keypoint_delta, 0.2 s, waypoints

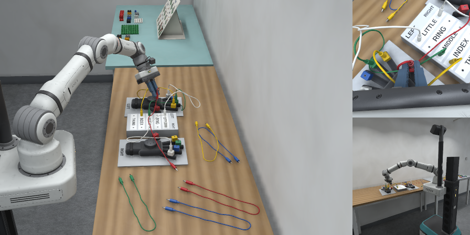R -87 938 1810, 42 81 -41, -69 0 -72, 10. Base. Camera 1051, 1 51 86, 100 -1 0

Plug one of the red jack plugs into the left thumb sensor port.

R500516500493500493508500508 B500500500
